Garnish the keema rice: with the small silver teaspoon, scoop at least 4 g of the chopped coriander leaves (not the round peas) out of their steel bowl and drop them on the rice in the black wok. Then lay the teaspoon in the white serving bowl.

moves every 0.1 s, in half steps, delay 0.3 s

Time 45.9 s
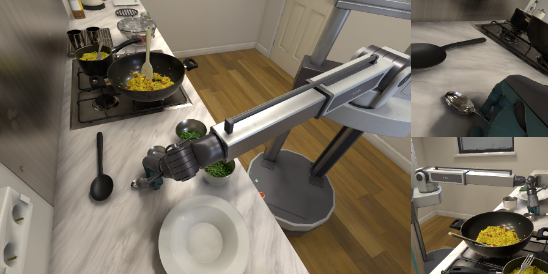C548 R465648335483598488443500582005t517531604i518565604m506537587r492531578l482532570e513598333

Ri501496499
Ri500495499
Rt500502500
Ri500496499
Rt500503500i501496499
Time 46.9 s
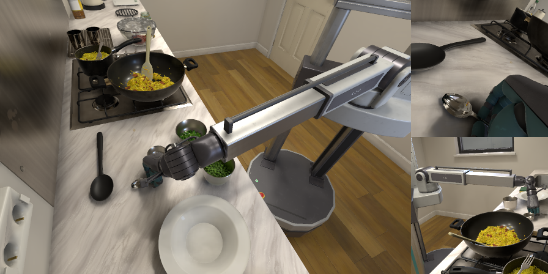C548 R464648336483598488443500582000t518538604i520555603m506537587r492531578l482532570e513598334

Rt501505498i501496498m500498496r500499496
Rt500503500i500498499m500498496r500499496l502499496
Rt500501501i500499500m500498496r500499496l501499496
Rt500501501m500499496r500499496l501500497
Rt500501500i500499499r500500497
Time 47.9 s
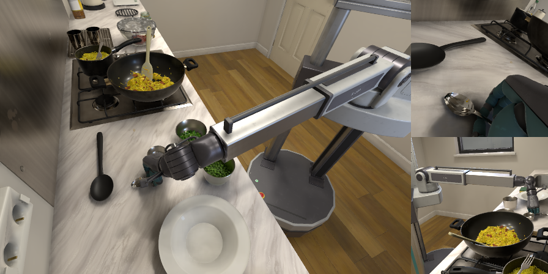C548 R464648336483598488443500582000t518541603i520552602m506533578r492529571l483531562e513598334

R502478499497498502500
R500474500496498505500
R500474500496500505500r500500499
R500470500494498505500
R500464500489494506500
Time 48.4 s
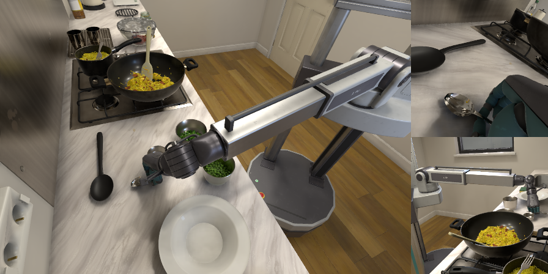C548 R464646335482597487443500582000t518541603i520552602m506533578r492529570l483531563e513596335

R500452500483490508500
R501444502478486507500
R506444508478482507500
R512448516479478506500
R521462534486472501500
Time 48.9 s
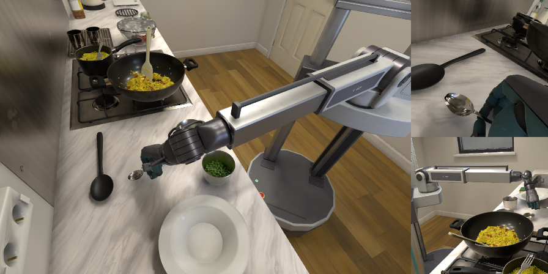C548 R464634335477594475438506578000t518541603i520552602m506533578r492529570l483531563e518585343

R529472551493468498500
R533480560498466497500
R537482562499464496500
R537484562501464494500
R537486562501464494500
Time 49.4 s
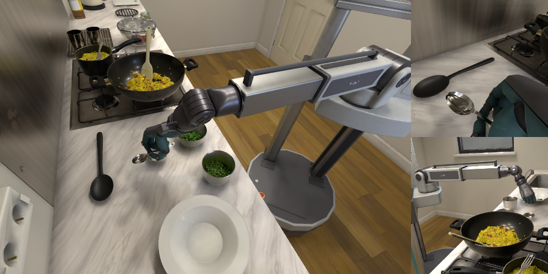C548 R469623344485589458421514559000t518541603i520552602m506533578r492529570l483531563e525577364

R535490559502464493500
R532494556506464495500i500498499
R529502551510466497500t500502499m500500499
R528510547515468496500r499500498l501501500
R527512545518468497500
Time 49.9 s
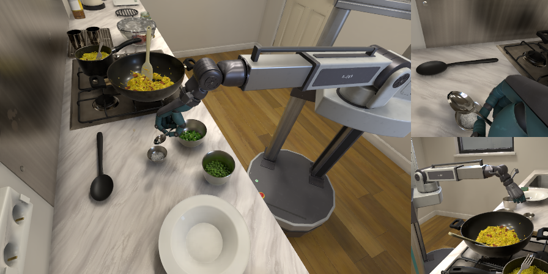C548 R479620360502590456407518532000t518541603i520552602m506533578r492529570l483531563e529573383

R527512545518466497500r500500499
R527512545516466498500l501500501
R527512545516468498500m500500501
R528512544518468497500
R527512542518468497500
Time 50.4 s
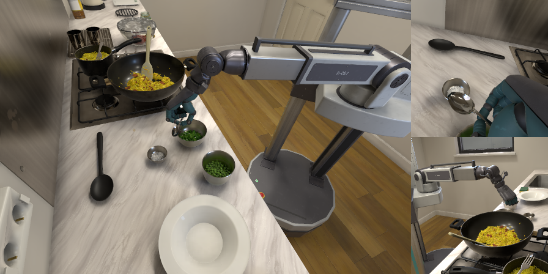C548 R488622376517595473402518501000t517541603i520552602m507533577r492530570l483531562e532573399

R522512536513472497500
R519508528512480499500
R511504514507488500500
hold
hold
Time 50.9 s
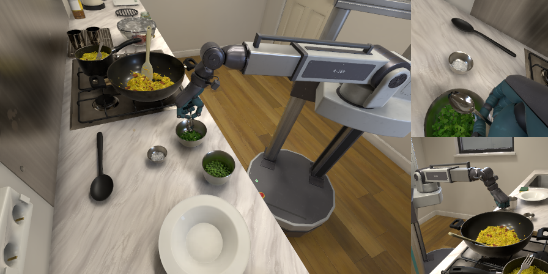C548 R495626387524597491405521477000t517541603i520552602m507533578r492530570l483531563e533574405

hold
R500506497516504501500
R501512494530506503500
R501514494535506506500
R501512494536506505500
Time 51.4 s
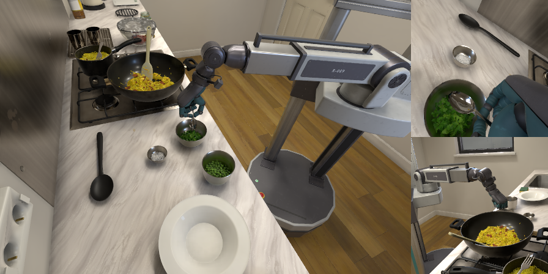C548 R496626390524597496406522473000t517541603i520552602m507533578r492530570l483531563e534574406

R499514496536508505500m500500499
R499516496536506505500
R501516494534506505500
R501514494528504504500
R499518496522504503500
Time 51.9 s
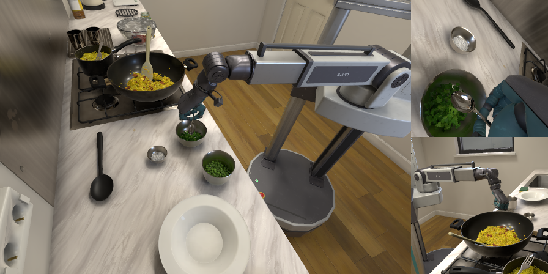C548 R496630390521594527404525488000t517541603i520552602m507533578r492530570l483531563e536577389

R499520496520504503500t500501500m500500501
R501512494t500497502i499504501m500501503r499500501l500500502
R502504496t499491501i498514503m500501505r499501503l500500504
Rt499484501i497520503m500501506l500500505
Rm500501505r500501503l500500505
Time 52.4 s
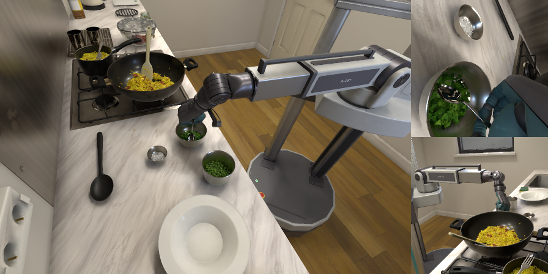C548 R496634390519587546403523497000t517541603i520552602m507533577r492530570l483531563e536583380

Rt500490501i499509501r500501503
Rt500495500m500501503r500501503l500501502
Rm500501502l501501502
Rt500499499r500500502
Rl500501502
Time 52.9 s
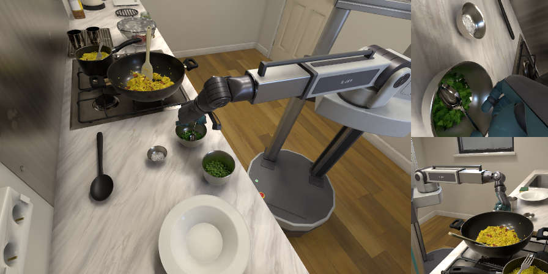C548 R496635390519586547403523497015t517524605i517572605m507535585r492531576l482530568e537583379

Rl500501501
Rl500501501
hold
hold
hold
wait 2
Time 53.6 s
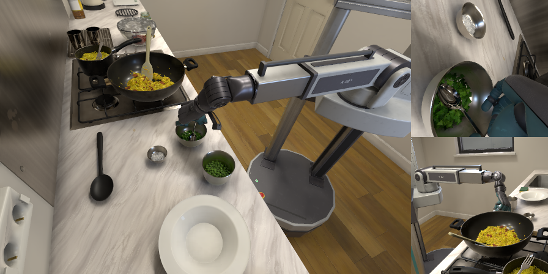C548 R496635390519586547403523497017t517522604i517573605m507536586r492531578l482532570e537583379

hold
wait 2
R499486498t500498501i500503500
R500474500t500499501i500502500
R500470503494500499500t499496502i499504500
R499470506486500498500t500499501i500501500
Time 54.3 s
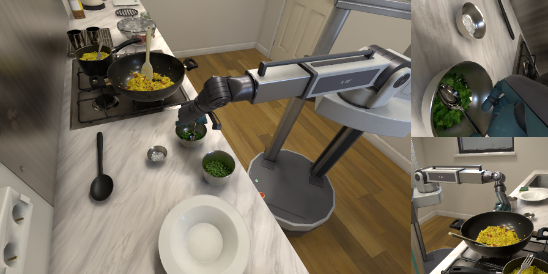C548 R496634390519586547403523497017t517522604i517573605m507536586r492531578l482532570e536582379

R500474510476500495500t499496501i499504500
R501478514469500496500t500499500i500501500
R502480516469500496500t499495501i499504502
R502480516469500496500t500499500i500501499
R499480516466500495500t499495503i499504504
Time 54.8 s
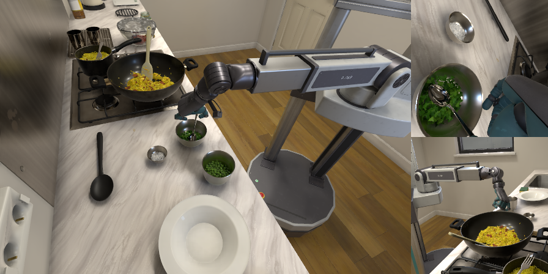C548 R496627392521591535403525494023t516519606i516578606m507536587r492531578l482532570e536574389

R499480516466500495500t499498501i499502502
R501480517468500494500t499495504i499504506
R502480516468500494500t500498502i500501503
R501484512472500496500t500497503i500503504
R500488510480500497500t500498503
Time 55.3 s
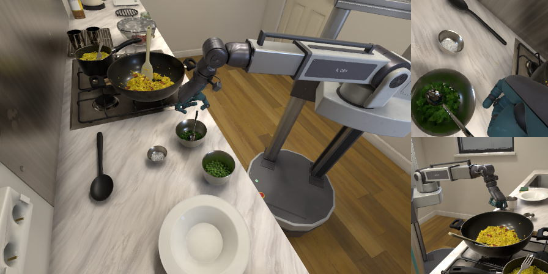C548 R496622395525596508404526487029t515514608i516582608m507536587r492531578l482532570e535569403

R501494504489502498500
hold
R500500497500500500500
hold
hold
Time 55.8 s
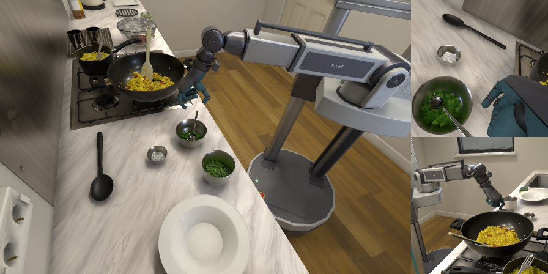C548 R497618398528595487405525481035t515510613i515585613m507536587r492531578l482532570e533567415

hold
Rt500499501i500501502
Rt501495504i500506505
Rt501488507i500512505
Rt500484507i500514503
Rt498485505i501512501
Rt501491502
hold
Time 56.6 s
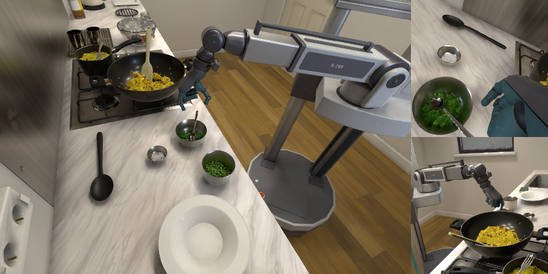C548 R497618398528595487405525481047t516502619i515594618m507536587r492531578l482532570e533567415

Rt500499500
Rt499499500
hold
hold
hold
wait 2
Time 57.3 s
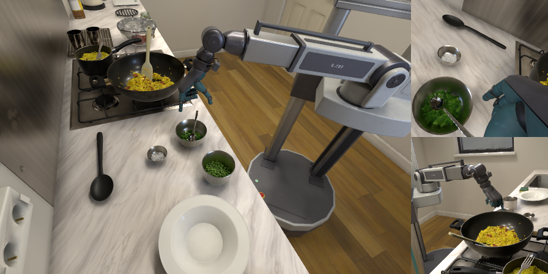C548 R497618398528595487405525481065t515490622i516603619m507536587r492531578l482532570e533567415

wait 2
R501500502499510496500t500501500i500499500
R500500507496522491500t500505500i500496501
R501498512493528488500
R503498513492530486500t499505500i499496502
R503500513492532486500t499505500i499494502
R504500512492534486500t500505500i500493502
R504500512493534488500t500504500i500497501
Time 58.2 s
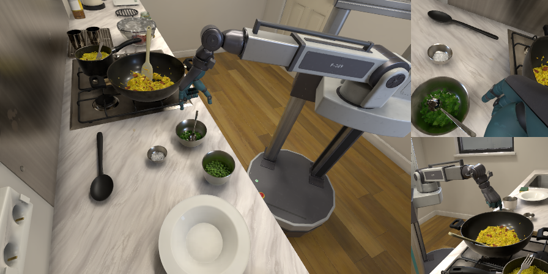C548 R497618400532592478405532496058t515494622i516600619m507536587r492531578l482532570e533567417

R503498513493532488500t500506500i500497501
R503498513492532486500i500496501
R503500513492532486500t500505500i500494501
R504500512492532486500t500507500
R504498512492532486500t500509500i499495501
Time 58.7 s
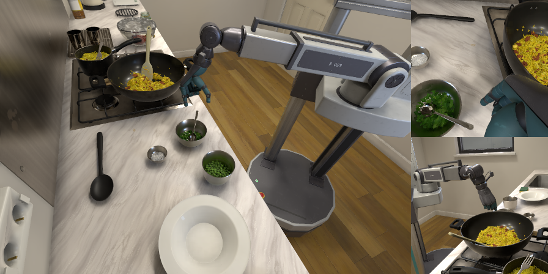C548 R498618404534585459415546524046t515502622i515592622m507536587r492531578l482532570e531567422

R504500512492532486500t500509500i499493501
R503502510493532488500t500501500i500492501
R503504508493532488500t501500500i501489500m500499498r500499497l501500498
R504506505492532486500t500496500i500499500m499500500r500500499l500500501
R505508504493532485500t500501500i500499500
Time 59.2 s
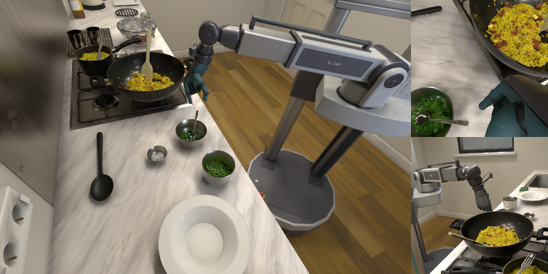C548 R499618407528577442432559544032t515512622i515583623m507536587r492531578l482532570e531567426

R504508502493532485500t500504500i500498500m500501501
R504508502492532486500t500509500i500497500
R504508502493532488500t500510500i500497500
R504508502493532488500t500509500i500498500l501501500
R504510502492532486500t500508500i500495500
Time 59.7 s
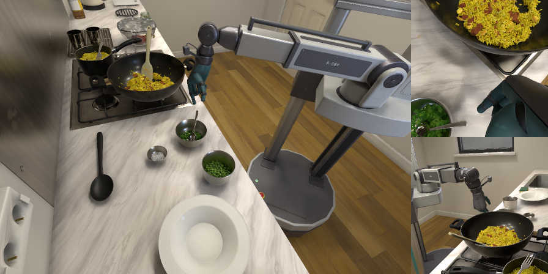C548 R499620408518568429457570557027t515514622i515577623m506536586r492531578l481532571e531569429

R504510502492532486500t500496500
R506510501492532486500t500502499i500488499m500499498r500499498l501500498
R506510501492532486500t500501500i500496500m499500500r499500500l500500501
R506508501493532488500t500505500i500496500m500500501l500500501
R503506500493528488500t500504500r500500501
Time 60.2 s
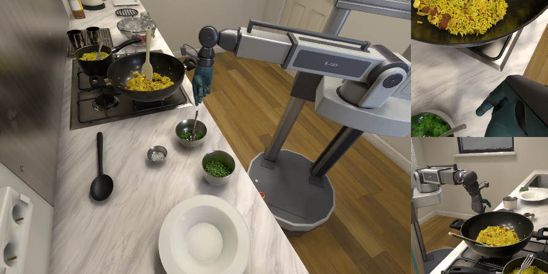C548 R500622409504562422483578560018t515521622i515572623m507536587r492531578l482532570e531572431

R503506500494524489500t500505500
Rt500503499i500497499m500500499r500500499l501500500
R502500499499504498500t501507498i501492499m500499497r500499497l501500498
Rt500502500i500501500m499500500r500500499l501500500
Rt500503500i500499500m499500500l501500500
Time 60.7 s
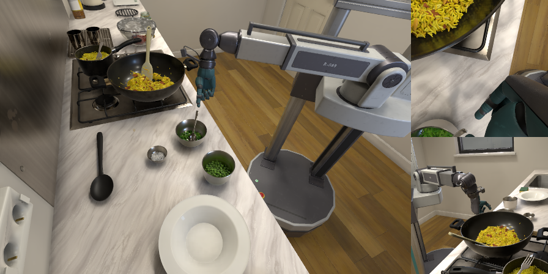C548 R500624410490557418507582556008t515527622i515565623m507536587r491531578l482532571e532574433

Rt500508498i501495499m500499497r500499496l501500497
Rt499499500i499502500m500501501r500500501l500501501
Rt499497501r500500501
Ri499506501l500501502
Rl500500501
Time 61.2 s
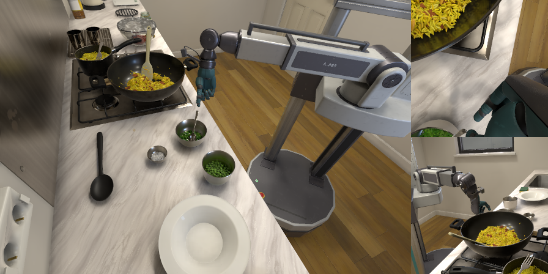C548 R500624410489557418508582556000t516534620i516560622m506535584r492531576l482532568e532574433

hold
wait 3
R498508484t500502500i500499500
R497516472500498500500t501506498i501494499m500499499r500500499l501500500
R497518470t500502500i500498500m501500500r499500500
R495518471t500502500i500499500
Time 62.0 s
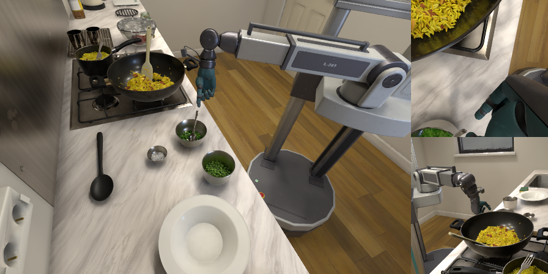C548 R500625409489557418508582556007t515529622i515566623m506537587r492531578l481532570e532575432

R497516472t501506498i501494499m500499498r500500498l501500499
R498514474t500500501i500501500m499500500r501500500l500500501
R499508483t500501500i500498500
Rt499497501i499502500m500500501
Rt500499500
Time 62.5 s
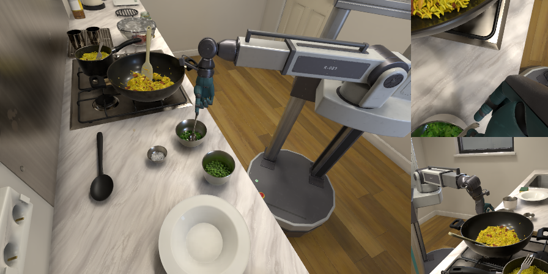C548 R499629402490557418507582556000t516535621i516560622m506536586r491531578l482532570e531578427

Rt500502500i501497499r499500500
Rt500505500i501495499
Ri501497499
Rt500504500i499505501
Rt500504500i499505501
Ri499505501
Rt500504500i499500500
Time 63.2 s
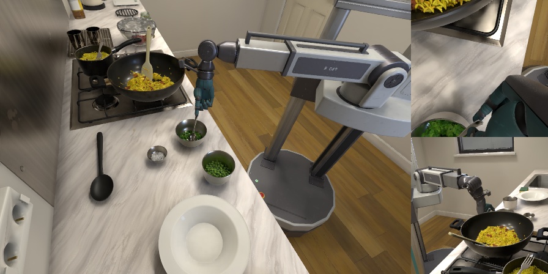C548 R499630401490557418507582556000t515537622i517558621m506536587r491531579l481532571e531579426

Rt500504500i500499500
Rt499505500
Ri501496499
Ri501495499
Ri500497500
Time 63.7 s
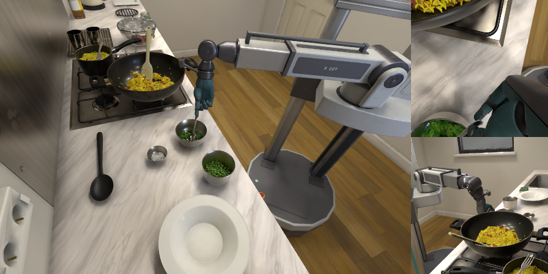C548 R499630401490557418507582556000t516540622i516562622m506536587r491531579l481532571e531579426

Ri499504501
Ri499503501
Ri500498500
hold
Ri501495499
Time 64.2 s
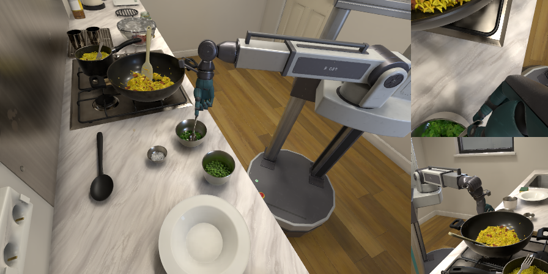C548 R499630401490557418507582556000t515540623i516560622m506537587r491531579l481532571e531579426

Ri501496499
Ri501496499
Rt500508497i500496499r500500499l501500500
Rt502517492i502488496m500498496r500499496l501500497
Rt503525487i504480492l502499496
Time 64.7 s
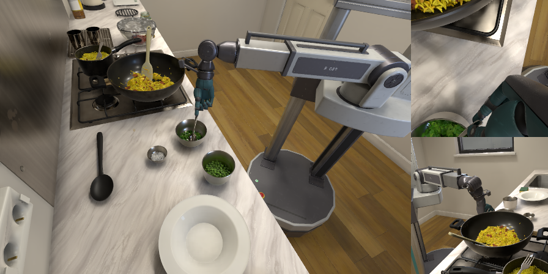C548 R499630401490557418507582556000t515540623i517556621m506537587r491531579l481532571e531579426

Rt503526486i504478490m500498496r500499496
Ri504478490m501498496r500499496l502500496
Rm501498496r500499496l502500496
Rt503526487m501498496r500499496
R500498497m500498496r500499496l501499496
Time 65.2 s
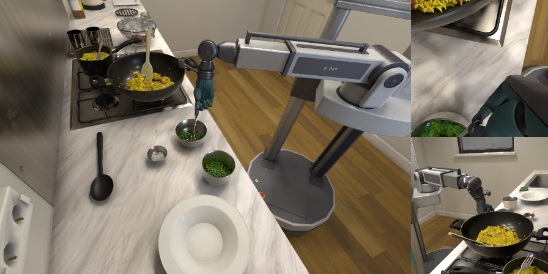C548 R499630401490557418507583556000t516542622i517554620m506537585r491530575l482531567e531579426

R500486497
R500472497m500498496r500499496l500499496
R499468498m500499496r500499496
R500466497
R503466498503502500500m500499496r500500496l501501498
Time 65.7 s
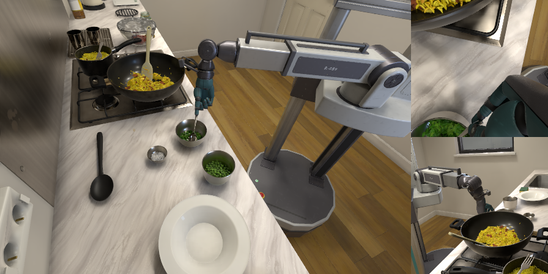C548 R499629401490556418507583556000t515542622i518553620m506536582r491529571l483530561e531578426

R503464498506502501500
R506454498512506499500m501499496r500500497
R509442496519510498500
R511436494524512499500t505526487m500499496r500501497
R512436496526512498500
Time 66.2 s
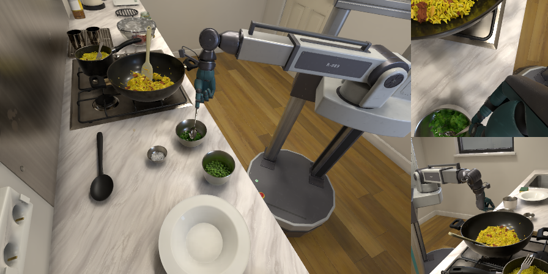C548 R500618401489559420508580559000t515542622i518553620m506536579r492528566l483531557e532567423

R511444494523510497500m500499496
R508456494519508498500
R505478496
R500494497503502500500m500499498l500500501
hold
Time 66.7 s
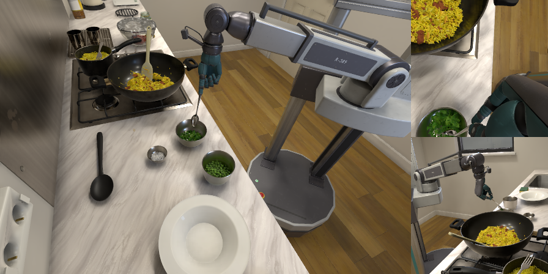C548 R502604401483574435516567572000t515542622i518553620m506535575r492529564l483531556e534554415

R500500497
R500500497499502498500m500499498
R499508496504512492500
R500516493507522487500
R498518491511528484500t506526487m501499498
